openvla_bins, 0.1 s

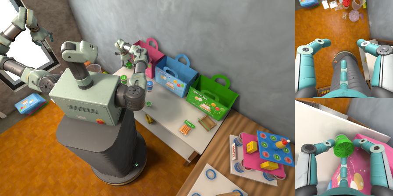R -164 -304 1407, 15 41 90, 76 -63 17, 50, tips 0 -32 147, 28 16 147, -29 17 147. L -667 -355 1051, -13 31 94, 45 -83 34, 71, tips 0 44 146, 38 -22 147, -38 -22 146. Base. Camera 1033, 0 -57 -82

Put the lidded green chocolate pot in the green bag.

128 128 128 128 128 128 62 128 131 128 124 126 127 131 126 127 128 128 128 128 128 128 128 128 128 128 128 128 128 128 128 128 128 128 128
